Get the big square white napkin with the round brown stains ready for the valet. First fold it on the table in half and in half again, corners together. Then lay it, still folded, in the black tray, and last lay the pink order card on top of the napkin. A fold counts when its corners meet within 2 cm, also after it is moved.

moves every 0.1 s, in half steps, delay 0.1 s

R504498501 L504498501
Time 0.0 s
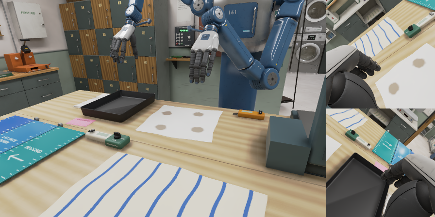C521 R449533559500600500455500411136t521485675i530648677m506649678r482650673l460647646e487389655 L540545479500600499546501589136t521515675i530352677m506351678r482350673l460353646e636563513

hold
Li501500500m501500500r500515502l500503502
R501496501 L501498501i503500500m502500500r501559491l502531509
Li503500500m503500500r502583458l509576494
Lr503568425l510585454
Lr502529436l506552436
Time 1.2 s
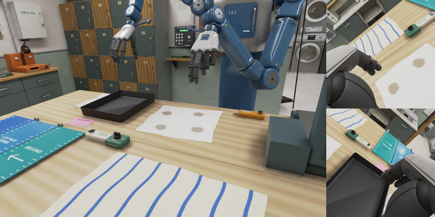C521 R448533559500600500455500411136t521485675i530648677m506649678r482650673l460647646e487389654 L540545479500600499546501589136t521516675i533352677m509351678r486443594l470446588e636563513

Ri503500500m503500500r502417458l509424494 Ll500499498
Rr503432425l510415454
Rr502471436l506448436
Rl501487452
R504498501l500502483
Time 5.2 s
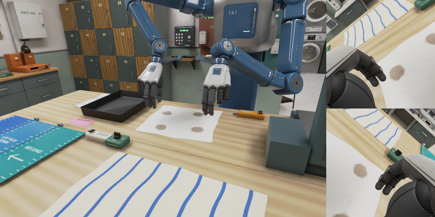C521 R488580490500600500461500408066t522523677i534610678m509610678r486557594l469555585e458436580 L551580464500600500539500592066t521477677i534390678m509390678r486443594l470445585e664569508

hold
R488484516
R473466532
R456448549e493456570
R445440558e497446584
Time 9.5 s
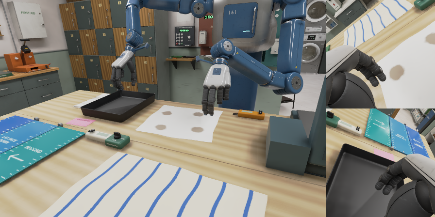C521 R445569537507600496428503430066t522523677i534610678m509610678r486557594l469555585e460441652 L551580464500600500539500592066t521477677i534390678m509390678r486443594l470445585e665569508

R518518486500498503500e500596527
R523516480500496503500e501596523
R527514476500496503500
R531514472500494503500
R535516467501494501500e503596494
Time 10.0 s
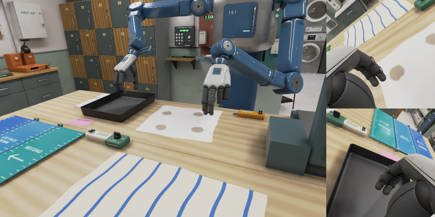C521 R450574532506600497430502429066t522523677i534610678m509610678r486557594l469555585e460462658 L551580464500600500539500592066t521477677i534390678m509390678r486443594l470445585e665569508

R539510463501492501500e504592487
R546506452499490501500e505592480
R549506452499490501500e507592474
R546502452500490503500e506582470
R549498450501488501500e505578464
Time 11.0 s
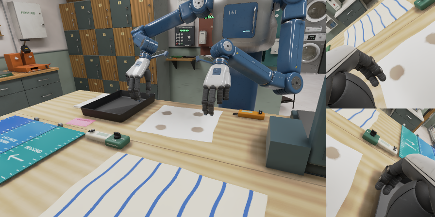C521 R472576507503600500445502416066t522523677i534610678m509610678r486557594l469555585e462502644 L551581464500600500539500592066t521477677i534390678m509390678r486443594l470445585e665569508

R546484458499488501500
R543486461500488503500
R538484464500488503500
R535484467499490501500
R533486473499492501500
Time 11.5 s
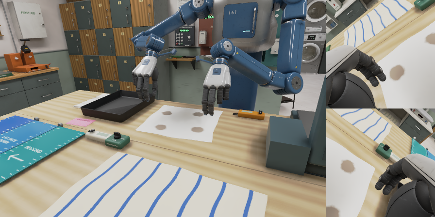C521 R482573496501600500455501411066t522523677i534610678m509610678r486557594l469555585e464513633 L551580464500600500539500592066t521477677i534390678m509390678r486443594l470445585e665569508

R529486477499492501500
R522486482499494501500
R519488485499496501500
R515492489500496500500
hold
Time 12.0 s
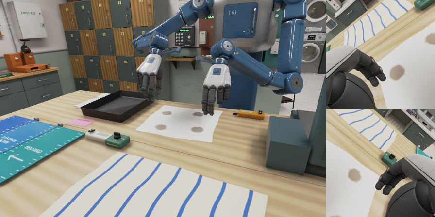C521 R488570491500600500460500408066t522523677i534610678m509610678r486557594l469555585e465517626 L551580464500600500539500592066t521477677i534390678m509390678r486443594l470445585e665569508

R504496498
hold
hold
R504516501 L503508503
R506534503e506510500 L503518503
R507546504e507512501 L503524503
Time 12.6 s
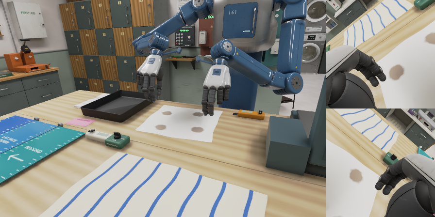C521 R488572490500600500461500408066t522523677i534610678m509610678r486557594l469555585e465518625 L551582464500600500539500592066t521477677i534390678m509390678r486443594l470445585e665569508

R504546504499500501500 L503524503
R504546504 L503524503
R506546503 L503524503
R506544503 L503524503
R506546503 L503524503
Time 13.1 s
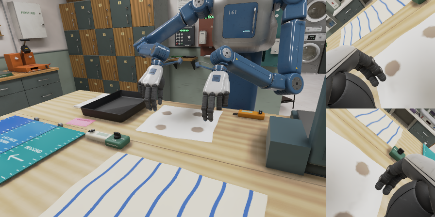C521 R489585490500600500461500408066t522523677i534610678m509610678r486557594l469555585e468522626 L551589465500600500539500592066t521477677i534390678m509390678r486443594l470445585e667571510

R504540501 L503522503
R506536503 L503518503
R503520503 L503510503
hold
hold
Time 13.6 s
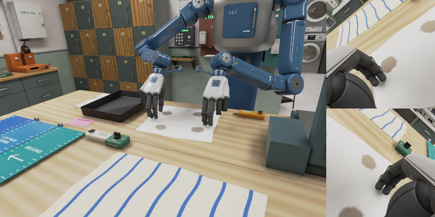C521 R489594491500600500461500408066t522523677i534610678m509610678r486557594l469555585e470526627 L551594465500600500539500592066t521477677i534390678m509390678r486443594l470445585e669572512

L501498501
hold
hold
R503498500
L503496503
R503498500
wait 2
R503500500 L501500501
R503504500 L501504501
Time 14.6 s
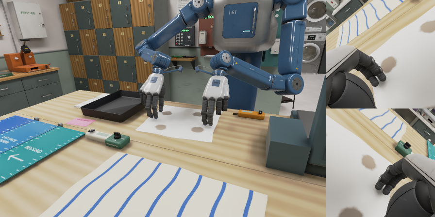C521 R490594490500600500461500408066t522523677i534610678m509610678r486557594l469555585e470526627 L551594465500600500539500592066t521477677i534390678m509390678r486443594l470445585e669572512

R501506501 L501506501
R503506503 L503508500
R503506503 L504506501
R503508503 L504506501
L501508501
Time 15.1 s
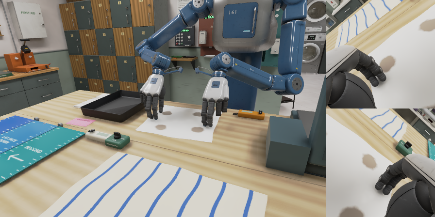C521 R490596490500600500461500408066t521523677i534610678m509610678r486557594l469555585e471527627 L551595465500600500539500592066t521477677i534390678m509390678r486443594l470445585e669572513

Rt500499499
Rm501500500 Lm500499501
Lm501499501
hold
Rt500503500i500497500m500497500 L503508503500502500500t500496500i500503500m500502501
Rt500505501i500495500m500496500 L503506503t500495500i500505500m500504501
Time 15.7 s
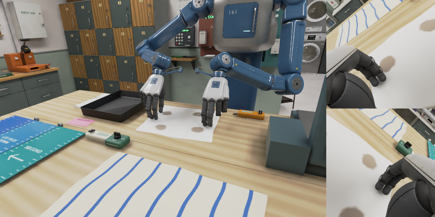C521 R490596490500600499461499408066t521522676i534610678m509610678r486557594l469555585e471527627 L551595465500600499539501592066t521477677i534390678m509391677r486443594l470445585e669572513

Rm500496500 Li500505500m500505500
Ri500495500m500496500 L503506500t500495500i500505500m500505500
Rt500505500i500495500m500496500 Lt500495500i500505500m500505500
Rt500505500i500495500m500496500 Li500505500m500505500
Rt500506500i500495500m500496501 Lt500494499i500505500m500505500
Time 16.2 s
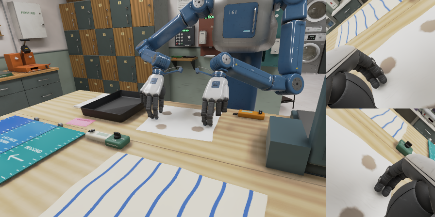C521 R490596490500600500461500408059t521524677i534604678m509604677r486557594l469555585e471527627 L551595465500600500540500592057t521475677i534397678m509397678r486443594l470445585e669572513

Ri500495500m500496501 Lt500493499i500505500m500504500
Rt500506500i500495500m500495500 Lt500494500i500505500m500504500
Rt500507500i500495500m500495500 Lt500496500i500505500m500504500
Ri500494500m500495500 Lt500495500i500506500m500504500
R501506501t500507500i500494500m500495500 Lt500495500i500506500m500504500
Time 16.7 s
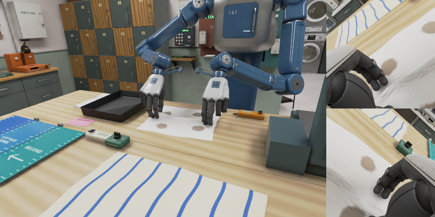C521 R490596490500600500461500408048t521528677i534597678m509597678r486557594l469555585e471527626 L551595465500600500540501592044t521469677i534404678m509404678r486443594l470445585e669572513

Rt500508499i500494500m500495500 Lt500495500i500506500m500504500
Rt500508499i500494500m500495500 Lt500494500i500507500m500504501
Rt500508500i500494500m500495500 Lt500494500i500507500m500504501
Rt500505500i500494500m500495500 Lt500494500i499508499m500505500
Rt500505500i500493499m500495500 Lt500494500i499508499m500506500
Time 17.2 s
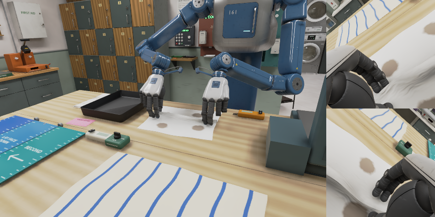C521 R489596490500600500461500408031t521537677i534589679m509589678r486557594l469555585e471527627 L551595465499600499540501592031t522462677i534411679m509410678r486443594l470445585e669572513

Rt501506500i500493500m500495500 Lt500494500i500507500m500506500
Rt500506500i500494500m500495500 Lt500494500i500505500m500505500
Rt500507500i500494500m500495500 L503506500t500493500i500506500m500506500
Rt500508500i500493500m500495500 Lt500492499i500506499m500506499
Rt500508500i500493500m500494500 Lt500491499i500506500m500506500
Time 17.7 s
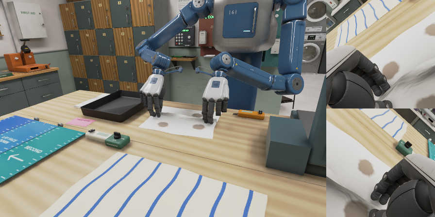C521 R490595491500600500461500408016t521542677i534579679m509581678r486557594l469555585e471527627 L551595466500600500540500592016t521457678i534421678m509419678r486443594l470445585e669572513

Rt500509499i499492499m500494500 Lt500490499i500506500m500505500
Rt500505499m500494500 Lt500491499i500505500m500505500
Rm500494500 Lt500493499i500504499m500506499
Rt501511497i499496498m499497498r500500499l501500499 Lt501490497i499505498m500504498l500500499
Rt503526492i497489496m499491495r500501496l501501497 Lt502474491i496512495m499511494r500499497l500499497
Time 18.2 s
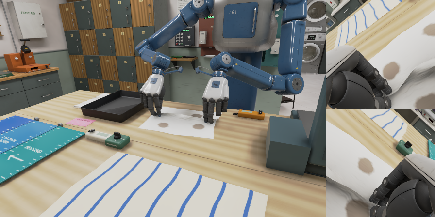C521 R490595490500600500461500408002t521548677i534570678m509572678r486557594l469555585e471527626 L551595466500600500540500592003t521451678i534429678m509426679r486443594l470445585e669572513

Rt505540484i495484493m498485490r500500496l501501496 Lt504460484i494517493m498517490r500500496l501500496
Rt505543482i494483493m498483490r500500496l501501496 Lt505456481i494519492m498519489r500500496l501499496
Rr500500496l501501496 L503506503r500500496l501499496
Ri492483492r500500496 Lr500500496l501499496
Ri492487494m498483490r500501496l500501497 Lm501517490r500499496l500499497
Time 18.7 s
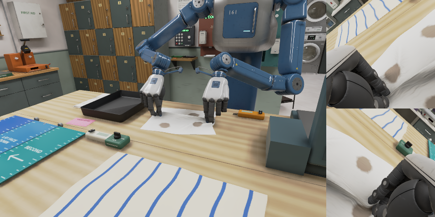C521 R490596490500600500461500408000t519553676i536565676m509572677r486557588l470557580e471527627 L551595465499600500540500592000t517448676i528431678m506429677r486443589l470444580e669572513

Rt507540483r500501496l500501497 Li500520491r499499496l500499497
Rr500501496l500501497 Lr499499496l500499497
Ri493485493r499501496l500501497 Lr500499496l500499497
Rm497482490l500501497 Li493518492r500499497l500499497
R500504503r499502498 Lr500498498
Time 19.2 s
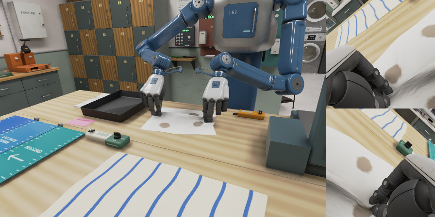C521 R490596490500600500461500408000t518553676i533567677m510572677r486558582l469559575e471527627 L551595465499600500540501592000t521447676i536431678m511428678r486442582l469442574e669572513

Ri496483492
Rr500502499 Lr499498499
Lr499498499
Ri494487494
hold
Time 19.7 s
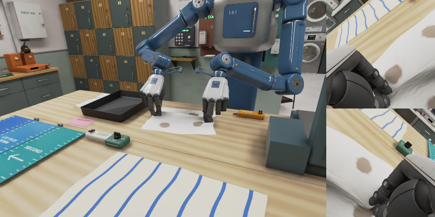C521 R490596490500600500460500408000t517553676i534564676m509572677r486561580l469559573e471527627 L551595465499600500540501592000t521447676i535431678m511428678r486440580l469441573e669572513

R500486503i495486493 L504488501
R500460506i497482492 L504462501
R502428507 L503430500
R506406508i494484493 L503406503
R506394511501502501500i492488494 L503396506500502497500e457478464
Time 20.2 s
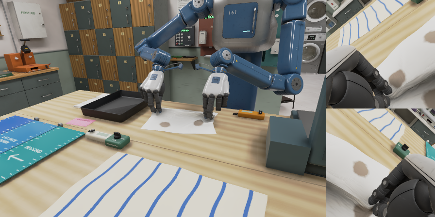C521 R490589491500600500460500408000t518555676i536564676m509572678r486561580l469559572e469525627 L551588466499600500540501592000t521447676i535431678m511428678r485439580l469441572e667571512

R509394517501506501500i493487494 L503396506500506497500e456474460
R508396518500506500500i496484493 L500398506501508499500e454474461
R509398519501506499500 L500400506501506499500e452472464
R508410518t510539483 L502410507501504499500e455472467
R508428515503504500500m498481489 L503428506501504499500
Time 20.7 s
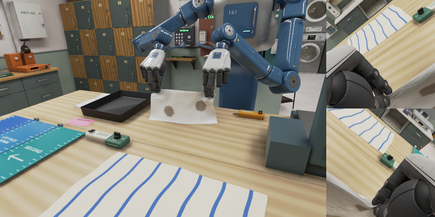C521 R492562495499600499456498410000t514553676i525568677m509572678r486561580l469559572e464515627 L551562467500600499543501590000t521447676i535431678m511428678r485439580l469441572e657566503

R508454510 L503458503501504499500
L503482500
L503496500
hold
hold
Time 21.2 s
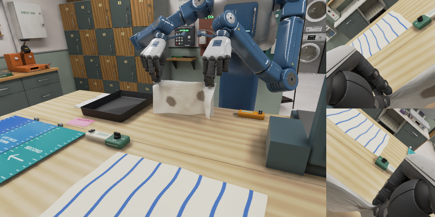C521 R493552497500600500455499411000t515553676i525567677m511572678r486561580l469559572e462512626 L551552468500600500546500589000t521447676i535431678m511428678r485439580l469441572e652562500

hold
hold
hold
hold
hold
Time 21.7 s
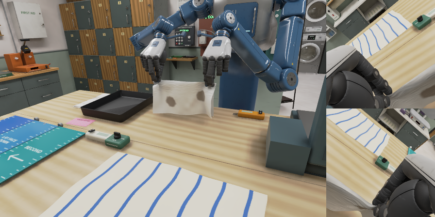C521 R493552497500600500455500411000t515553676i525567677m511572678r486561580l469559572e462512626 L551552468501600500546500589000t521447676i535431678m511428678r485439580l469441572e652562500

hold
hold
hold
hold
hold
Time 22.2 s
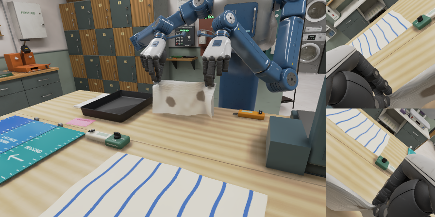C521 R493552497500600500455500411000t515553676i525567677m511572678r486561580l469559572e462512626 L551552468501600500546500589000t521447676i535431678m511428678r485439580l469441572e652562500

hold
hold
hold
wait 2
R514498523 L512498522
R523498546 L521500546
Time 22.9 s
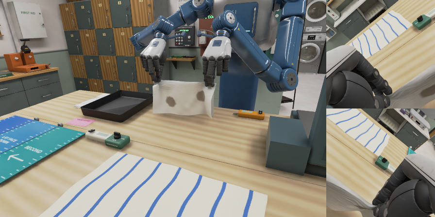C521 R493552497500600500455500411000t515553676i525567677m511572678r486561580l469559572e462512626 L551552468501600500545500589000t521447676i535431678m511428678r485439580l469441572e652562500

R527500554 L525502555
R523506543 L521506546
R503518500 L501520501
R481530456 L481532456
R470536429 L470536429
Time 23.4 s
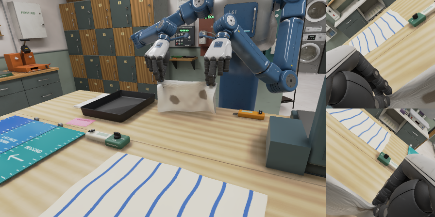C521 R496555504499600499455499411000t515553676i525567677m511572678r486561580l469559572e462509633 L554555476500600499545501589000t521447676i535431678m511428678r485439580l469441572e655566505

R467532427e509534446 L468534425e495488476
R467528429 L468530425e493486472
R467524429 L467526427e491480468
R468528428 L467528427e506466443
R467534427 L468532425e519454420
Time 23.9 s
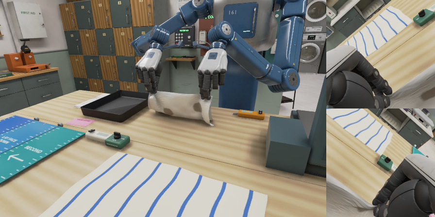C521 R487564484500600501455501411000t515553676i525568677m511572678r486561580l469559572e465519619 L544564456502600501546499589000t521447676i535431678m511428678r485439580l469441572e653562498

R467544429 L470542426e514462437
R470546432 L470548429e499478469
R472546439 L473548438
R473546446 L476546443
R476546452 L478546447
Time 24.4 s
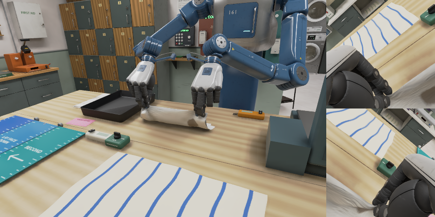C521 R478577466501600501455501411000t515553676i525568677m511572678r486561580l469559572e469526605 L535576438502600501546498589000t521447676i535431678m511428678r485439580l469441572e653554486

R478546453 L479546449
R479546451 L479546451
R478544453 L481546453
R481538458 L484540458
R486530468 L486532465
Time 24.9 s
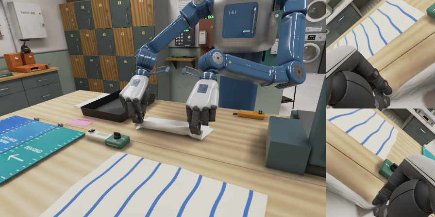C521 R471589454501600501455501411000t515553676i525567677m511572678r486561580l469559572e474531594 L529589425502600501546498589000t521447676i535431678m511428678r485439580l469441572e649552485

R492516482 L493516480
L500504494
Rt511542482
hold
Rt511541483i503484493m496482489 Lt505460483i493518492
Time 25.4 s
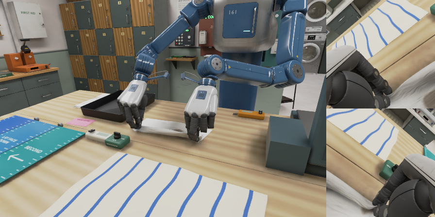C521 R469593450500600500455500411000t514553676i525568677m511572678r486561580l469559572e476533590 L527592422501600500546500589000t521447676i535431678m511428678r485439580l469441572e647551485

Rt509525490i505493497m498494494r500499502l501499502 Lt503476490i497503498m497504495r500501502l501501502
R501496501t506492500i504518503m499519500r500497508l501497508 L503496500t502507499i502479502m499481500r500503509l501501505
Rt505468501i504542502m500535500r500498507l501498506 Lt501530500i502465500m500466501r500502507l502504508
R503492500t505461502i502539501m498532501r500498510l501498508 L503492503t500539502i501464499m499469501r500502510l501502509
R504492501t501475500i500520499m498522500l500499506 Lt499526501i499478498m499478500r500501507
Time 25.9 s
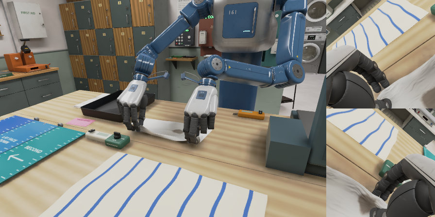C521 R469593450500600500455500411041t521535677i534595679m511599678r486558587l470557579e476533590 L527592421501600500546500589040t522464676i535403679m510402678r486442588l470444579e647551485

R504492501t500493499i499510499r500499504l501499504 L501494501t500508500i499491499m499491500r500501504l500500503
Rr500500502l500500502 Lr500500502l500500502
Ll500500501
hold
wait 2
R503472500 L504472501
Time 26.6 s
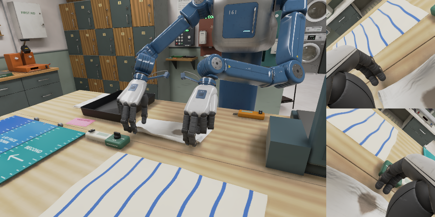C521 R469592450500600500455500411071t521520676i534612678m509613678r486557594l469556585e476533590 L526592422501600500546500589070t521479676i533388678m509388678r486443594l470444585e647551485

R504448504 L504448504e495484485
R511430524 L512432522e502488486
R525432547 L525432547e510500495
R537448572 L536446570e522516509
R544466586e477484561 L542464584e528524517
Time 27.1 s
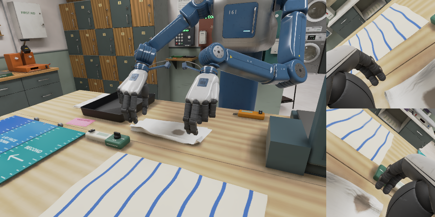C521 R471580455499600499454499411071t521520676i534612678m509613678r486557594l469556585e473529594 L529580426500600499545501589070t521479676i533388678m509388678r486443594l470444585e649550483

R545478587e480484563 L545480587e528526523
R542482582 L542482579e524522522
R534488563 L533486562e515514516
R523492546 L523490546
R514494523 L512496522
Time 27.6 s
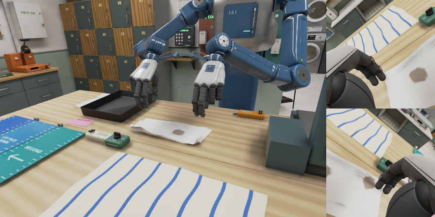C521 R482573475499600498454498411071t521520676i534612678m509613678r486557594l470556585e468525612 L539573447499600498545502589070t521479676i533388678m509388678r486443594l470444585e658557489

hold
L503498500
hold
R503498503
hold
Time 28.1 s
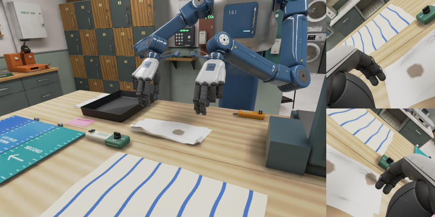C521 R483573478500600500455500411071t521520676i534612678m509613678r486557594l470556585e468524614 L541573449500600500545500589070t521479676i533388678m509388678r486443594l470444585e658558489

R504498504 L504498504
hold
R503498503
hold
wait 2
R501504499500508500500t500504500i500496500m500497500
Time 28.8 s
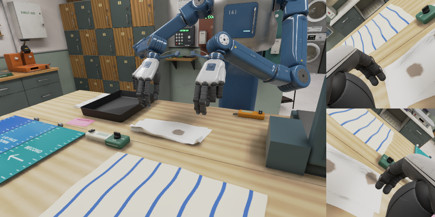C521 R483573478500600500455500411071t521520676i534612678m509613678r486557594l470556585e468524614 L541573450501600500546500589070t521479676i533388678m509388678r486443594l470444585e658558489

R500510497499516501500t500506500i500495500m500495500
R500520494499526501500i500495500m500495500
R500524492499532501500t500504500i500495500m500495500
R498528490500536503500t500503500i500496500m500495500
R498530490500536503500t500503500
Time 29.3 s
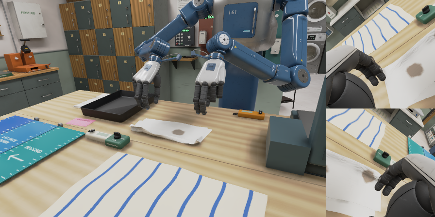C521 R482577477500600499440499420059t522526676i534606678m509607678r486557594l470556585e471529611 L541573450501600500546500589070t521479676i533388678m509388678r486443594l470444585e658558489

R500528492500536503500i499498500l501500499
R500526492500538503500t500511499i499493499m500495499r500501497l501500497
R498524493500536503500t500501500i500499500m501500500r499500500l501500500e531530457
R500522494500532503500i500502500m500501500r500500501l500500501
R500526494500520503500
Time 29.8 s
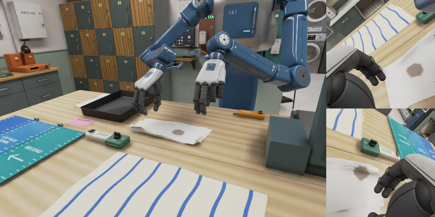C521 R481585475499600499417499444045t522534676i533599678m509601677r486557592l470556583e479539602 L541573450501600500546500589070t521479676i533388678m509388678r486443594l470444585e658558489

R503532494501510501500
R500536497
R501534499
R501522501
hold
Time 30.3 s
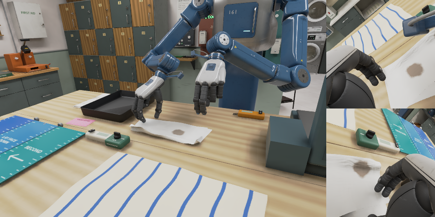C521 R480594473498600500412499453052t522530676i533603678m509603678r486557594l470556585e484543599 L541573450501600500546500589070t521479676i533388678m509388678r486443594l470444585e658558489

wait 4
R503496500
hold
hold
hold
R503500500
R503504500
